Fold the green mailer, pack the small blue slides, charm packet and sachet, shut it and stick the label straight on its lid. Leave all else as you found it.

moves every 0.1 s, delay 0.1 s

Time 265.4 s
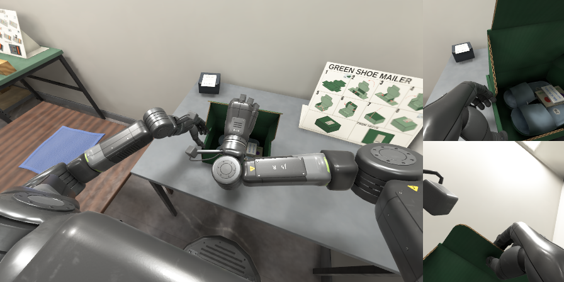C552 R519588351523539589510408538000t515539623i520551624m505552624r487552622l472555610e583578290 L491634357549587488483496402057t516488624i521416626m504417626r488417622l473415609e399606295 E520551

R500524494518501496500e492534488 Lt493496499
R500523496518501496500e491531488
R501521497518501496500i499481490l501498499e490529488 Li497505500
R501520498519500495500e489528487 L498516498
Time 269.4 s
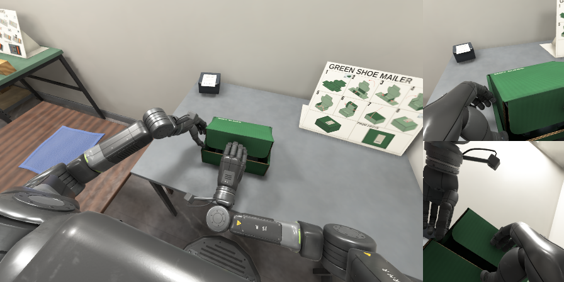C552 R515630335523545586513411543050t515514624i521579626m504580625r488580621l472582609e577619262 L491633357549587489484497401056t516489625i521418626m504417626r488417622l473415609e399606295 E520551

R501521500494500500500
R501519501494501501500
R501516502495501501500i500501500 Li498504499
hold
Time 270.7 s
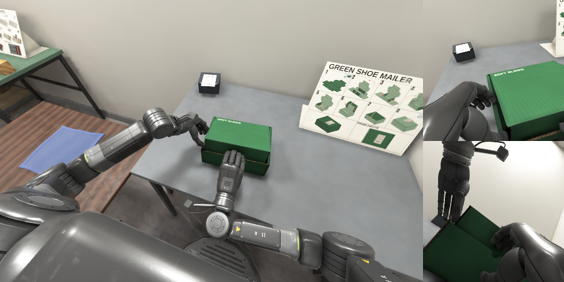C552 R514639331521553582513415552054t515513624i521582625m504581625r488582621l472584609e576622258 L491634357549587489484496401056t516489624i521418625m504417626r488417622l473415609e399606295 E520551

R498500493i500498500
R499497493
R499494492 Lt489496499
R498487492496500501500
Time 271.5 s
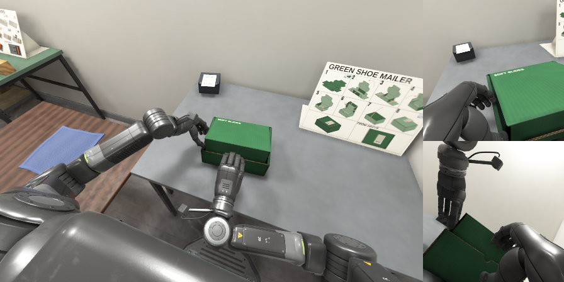C552 R512633325520560577514420559054t515512624i521582625m504581625r488582621l472584609e577622258 L491634356549587489484497401056t516489624i521418625m504417626r488417622l473415609e399606294 E520551

R507465520481500504500e496487520
R509474526482500504500e496487520
R509485527484500504500e497489516 Li498502500
R507494519490500503500e498493510
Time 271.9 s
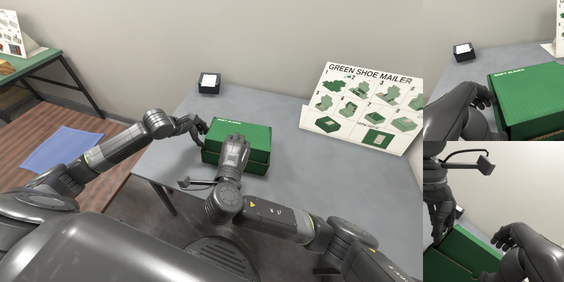C552 R514617331515581556519442579054t515512624i521582625m504581625r488582621l472584609e576616266 L491634357549587490484497401056t516489624i521418626m504417626r488417622l473415609e399606294 E520551

R503498508
Li498501500
hold
R502501502t500497500i500502500m500503500r500503500l501502500 Lt488498500i498499500m500498500r500498500l500497500
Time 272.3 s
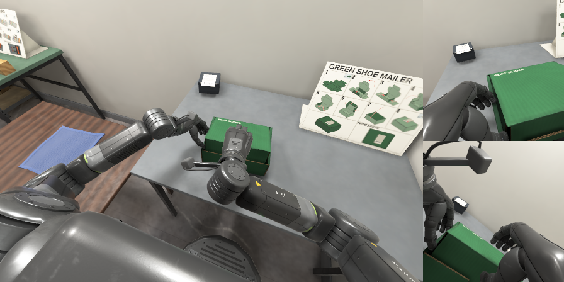C553 R515615335513586549521450584054t515512624i521582625m504581625r488582621l472584609e575614268 L491634356549587489484497401057t516489624i521418626m504417626r488417622l473415609e399606294 E520551

R504507507498500501500i500503500l501503500 L499512499t488501500i498496500m500496500r500496500l500498500
R506513511496501502500 L500508499499500502500t488502500i498495500l500498500
R507518510l500501500 L500504500500500501500t488504499i498495500l500498500
R506519506 L500499500501500500500i499494500
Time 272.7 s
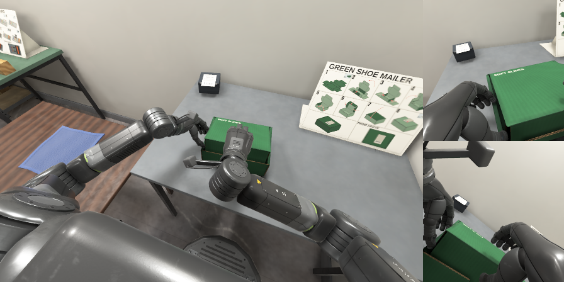C553 R517618337512588546522452585059t515510624i521584625m504584625r488585621l473587609e576615267 L491633356549587489484496401058t516488625i520417625m504414626r488414622l473413609e399606294 E520551

R504519501 L499493500t490505498
R501519495 L497487500t493504499i501498500
R499519492 L482480504t502502500i502501500
R500518493e503504492 L468476509502500500500t508500501
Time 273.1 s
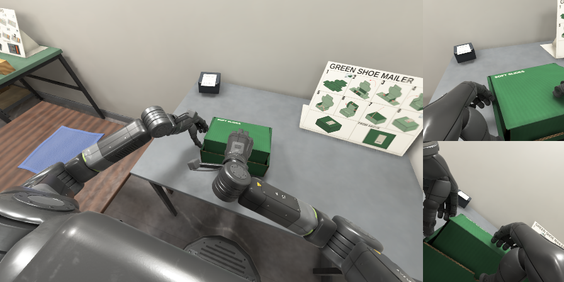C553 R518626337512588546522453585060t515510624i521585625m504585625r488585621l473587609e577617263 L491631356549587489484496401065t506493624i519412625m504414626r488413622l472411609e399605294 E520551

R500519495e503503493 L472479511508499502500t508499501
R500520496e502504493 L486484511514498505500t506499500i500501500
R500520497 L495488511517498506500
R501517498 L497488511518497506500
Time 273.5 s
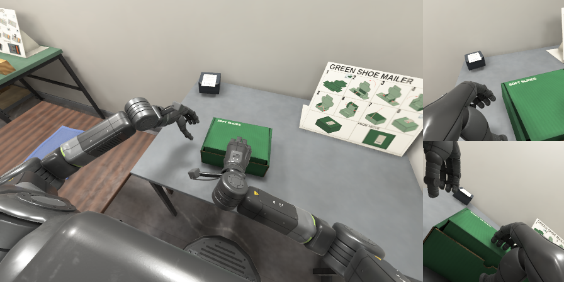C553 R518634335512588546522452585060t515510624i521585625m504585625r488585621l473587609e579619260 L481623360546589499485506401065t514493625i521413625m504414626r488413622l472411609e391598292 E520551

R501511499m500498500 L497489511518497506500
R501506499 L497489511518497507500
L496489511518497507500
R501501500 L496489511518497506500e502507495
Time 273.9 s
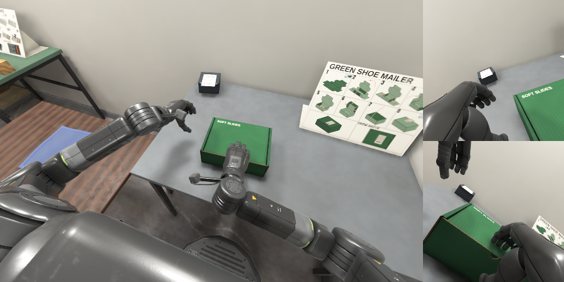C553 R518639335512588546522453585061t515509624i521585625m504586625r488585621l473587609e578620258 L478618366537590523487530405064t515493624i521413625m504414626r488413622l472411609e392600290 E520551

Rm500498500 L496489511518497506500
R500499500 L497490511518497506500
R500491500m500498500 L497490511518497506500
R501483500500499500500 L496491511517497506500
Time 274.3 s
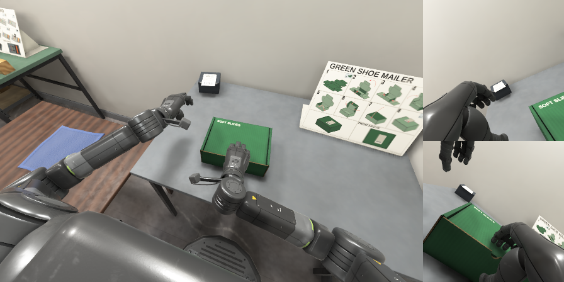C553 R518639335512588546522453585060t515509624i521585625m504585625r488585621l473587609e578620258 L476614372528584547487552415064t515493624i521413625m504414626r488413622l472411609e393603288 E520551

R504478501499497500500 L498494507511498504500
R508480503498494500500m500501500e514489507
R513484507496489500500e524484506
R517488510494485499500e532480504
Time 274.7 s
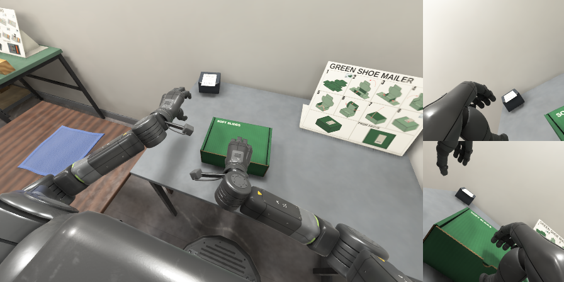C553 R519632335510589545518454587060t515509624i521585625m504584625r488585621l473587609e581618260 L474611375522576561486564424064t515493624i521413625m504414626r488413622l472411609e396607286 E520551

R519489510493482499500
R519489510493482499500
R519489510493482499500
R518488510493482499500
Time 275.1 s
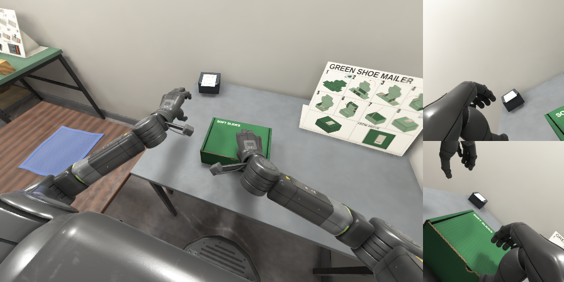C553 R525628339502592538496462592060t515509624i521585625m504584625r488585621l473587609e594609261 L474611375522576561486564424064t515493624i521413625m504414626r488413622l472411609e395607285 E520551

R519488511494482499500
R519489510494482499500
R519489511493482499500
R519489510493483500500
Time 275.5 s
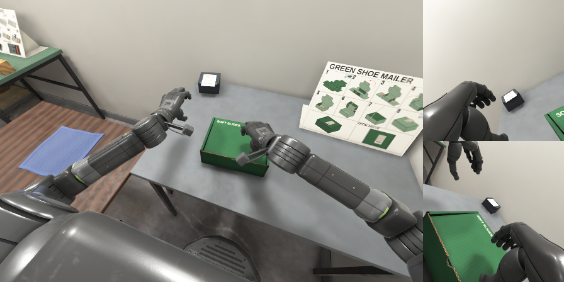C553 R532623343496596529472471591060t515509624i521585625m504584625r488585621l473587609e606598262 L474611375522576561487564424064t515493624i521413625m504414626r488413622l472411609e395607285 E520551

R519489510493483500500
R518489510493482499500e513467507
R515490512494482499500e507470511
R512493514495482498500
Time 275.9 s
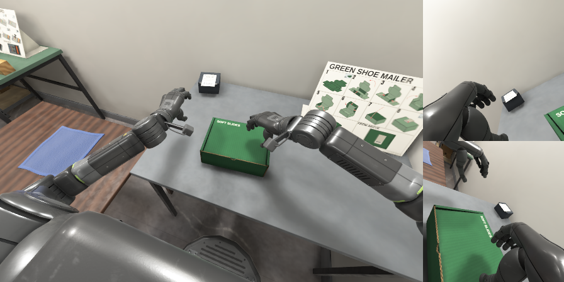C553 R539619348491598518449480584060t515509624i521585625m504584625r488585621l473587609e612585264 L474611375522576561486564424064t515493624i521413625m504414626r488413622l472411609e395607285 E520551

R509496515495482498500
R508496516496481497500
R507496517497481497500
R506496515497482497500
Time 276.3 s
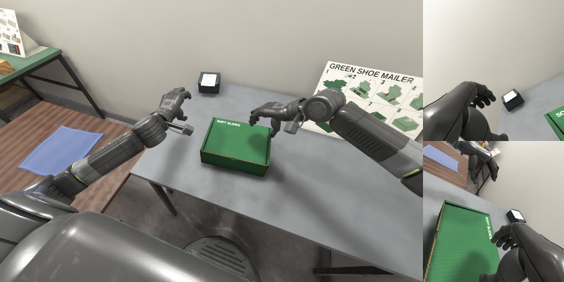C553 R543617354491599509429487569060t515509624i521585625m504584625r488585621l473587609e610577270 L474611375522576561487564424064t515493624i521413625m504414626r488413622l472411609e395607285 E520551

R504497509498488498500
hold
hold
hold
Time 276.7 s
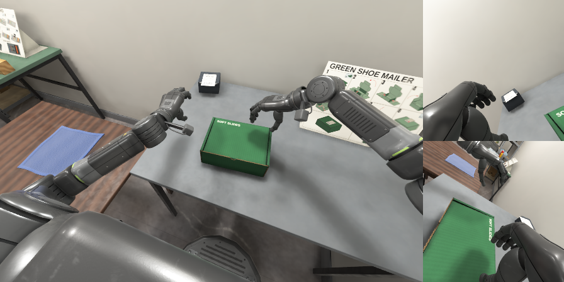C553 R545616358493600504418491556060t515509624i521585625m504584625r488585621l473587609e605576276 L474611375522577560487564424064t515493624i521413625m504414626r488413622l472411609e395607285 E520551

hold
hold
R499499497 L500498498
hold
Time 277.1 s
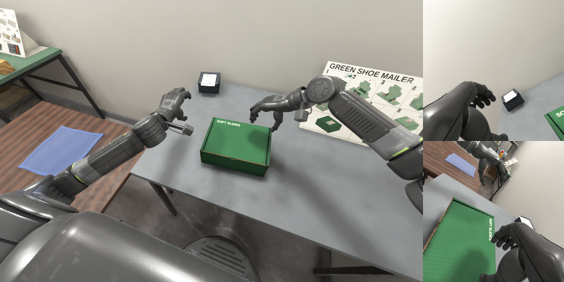C553 R545616358493600505418491556060t515509624i521585625m504584625r488585621l473587609e605576276 L474611375522577561486564424064t515493624i521413625m504414626r488413622l472411609e395607285 E520551

hold
R501499498
hold
hold
B501503495
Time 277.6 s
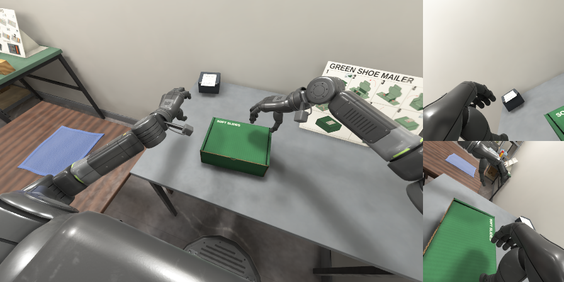C553 R545616357493600505418491556060t515509624i521585625m504584625r488585621l473587609e605576275 L474611375522577561487564424064t515493624i521413625m504414626r488413622l472411609e395607285 E520551

B504513481
B508526462
B512536447
B513539441
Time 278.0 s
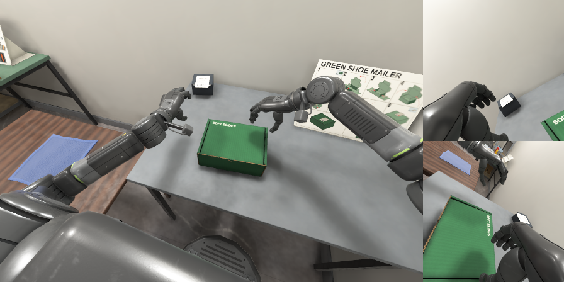C552 R544616358492600505418491556060t515509624i521585625m504584625r488585621l473587609e604576278 L473610375522576561486564425064t515493624i521413625m504414626r488413622l472411609e394607283 E520551

B513538444
B509530456
B505517474
hold
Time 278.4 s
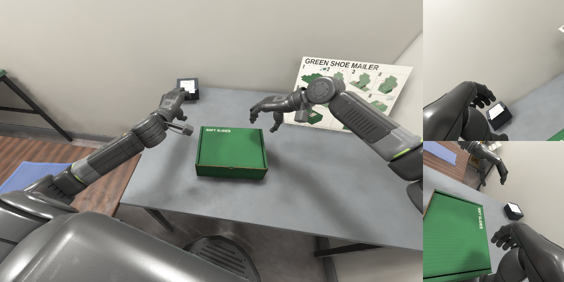C553 R546616357493600504418492556060t515509624i521585625m504584625r488585621l473587609e608576275 L475611374522577560487564424064t515493624i521413625m504414626r488413622l472411609e397607282 E521551

hold
hold
R498499500
hold
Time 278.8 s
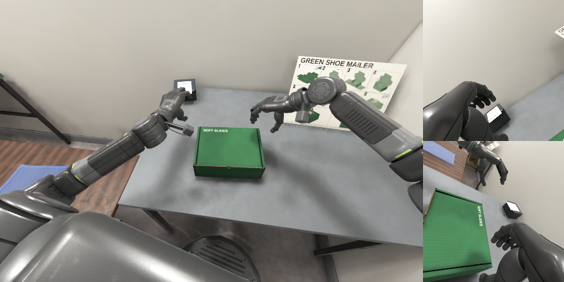C553 R545616357492600505418491556060t515509624i521585625m504584625r488585621l473587609e605576276 L474610375522576561486564424064t515493624i521413625m504414626r488413622l472411609e394607286 E520551

hold
hold
hold
L501499501501499500500t500499500m500501500l500499500
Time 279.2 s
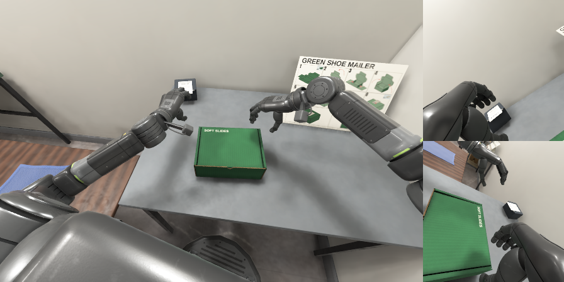C553 R545616357493600505418492556060t515509624i521585625m504584625r488585621l473587609e606576275 L474611375522577560487564424064t515493624i521413625m504414626r488413622l472411609e395607285 E520551

L497505520505495501500t500493500i500506500m500506500r500506500l500505500
L494511541510491501500t500488500i500511500m500512500r500512500l500510500
L493515552512488502500t500488500i500512500m500512500r500512500
L493515553513488502500t500499500i500501500m500501500r500506500l500506498e544526508
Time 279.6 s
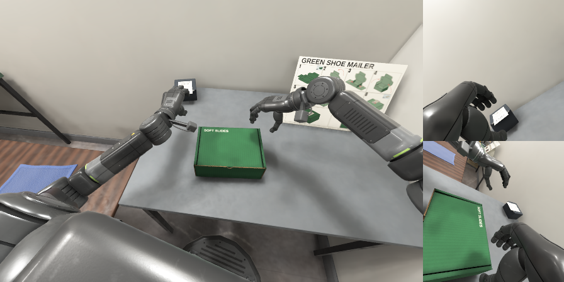C553 R545616358493600505418491556060t515509624i521585625m504584625r488585621l473587609e606576276 L472613384517572567491569428053t515487624i521419626m504419626r488419622l473417611e401612286 E520551

L493515552513488502500t500495499i500502499m500501499r500505500l500505499e548523510
L492515552513488502500t500498500i500504500m500503500l500501500e553520512
L492515551513488502500i500505500l500503500e557516515
L493515550513488502500t500501500i500501500m500501500e556507520
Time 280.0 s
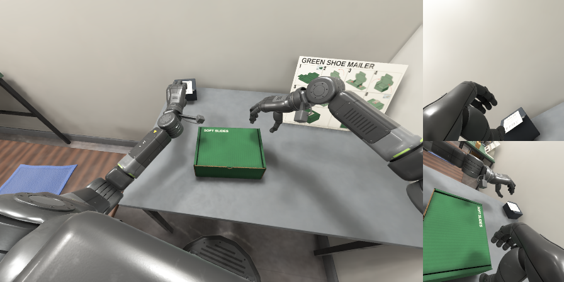C553 R545616357493600505418492556060t515509624i521585625m504584625r488585621l473587609e605576275 L468620406503560580500580440040t515480624i521425625m504425625r488427622l473424609e420622290 E520551

L495521541510490501500t500495500i500502500m500501500e544497524
L497526532507493501500t500499500m500501500
L498533520505496500500t500498500i500501500
L499535510
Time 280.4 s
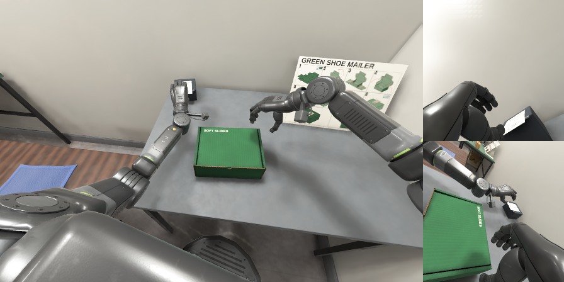C553 R545616357493600505418491556060t515509624i521585625m504584625r488585621l473587609e605576275 L465630425489548587505588453034t515478624i521428625m504428626r488428622l473426609e437621299 E520551

L499525503
hold
L501499499
hold
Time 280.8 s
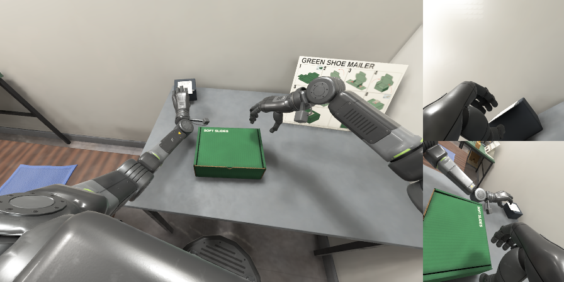C553 R545616357493600505418491556060t515509624i521585625m504584625r488585621l473587609e605576275 L465639427489546588506589454034t515478624i521428625m504428626r488428622l473426609e440618304 E520551

L500499500t500499500i500502500m500503500r500503500l499502500
L498500507499500501500i500501500m500501500l499503500
L497501514t500494499i500503499m500502499
L498501516t500498500i500502500m500501500
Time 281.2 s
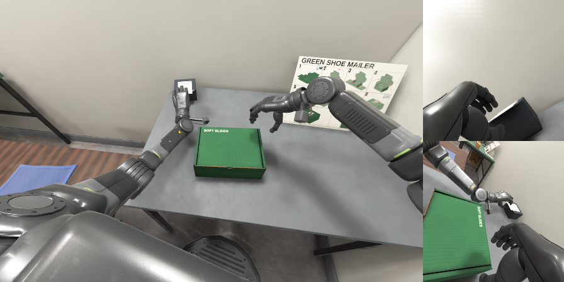C553 R545616357493600505418491556060t515509624i521585625m504584625r488585621l473587609e605576275 L464639429489547587505588453032t515477624i521429625m504430625r488431622l472428609e441618305 E520551

L499500512t500498500m500502500
L499498509t500501501i500499501
L498498508t500499500i501500500
L499497505t500501500i500501500
